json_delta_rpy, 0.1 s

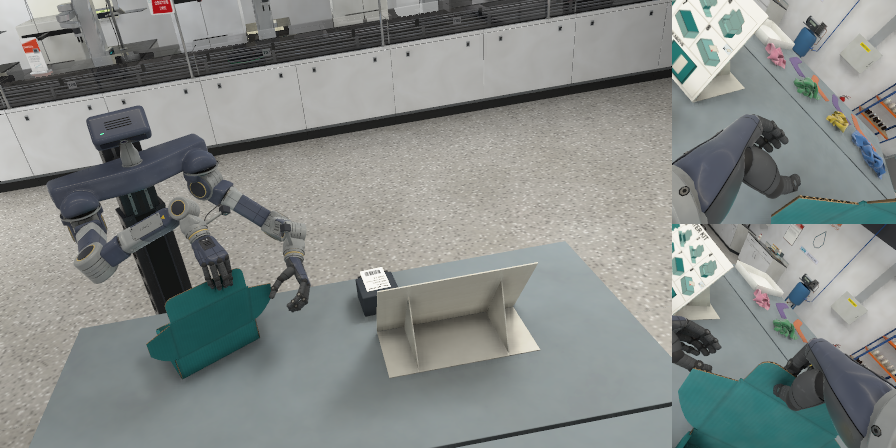R 657 31 1078, 24 0 -97, 97 2 24, 0, tips 15 36 124, 21 47 125, 5 49 122, -13 48 122, -29 51 110. L 697 157 971, 25 -89 -38, -91 -35 23, 50, tips 15 -14 124, 21 -79 126, 4 -80 125, -13 -80 122, -27 -82 109. Base. Camera 1915 -316 1932, -76 43 -50, 55 82 -14

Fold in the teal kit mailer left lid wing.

{}
